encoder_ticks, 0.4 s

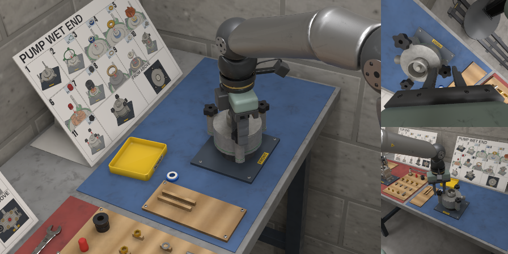R joints 16 14 -9 100 2 66 111, 472 -189 977, 0 0 -100, -68 73 0, 37. Torso joints 406. Camera 71 607 1714, 43 -65 -62, -87 -49 -8
2229,2210,1944,3191,2076,2795,3316,37,406

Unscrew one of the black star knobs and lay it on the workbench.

2229,2211,1944,3190,2076,2796,3315,0,406
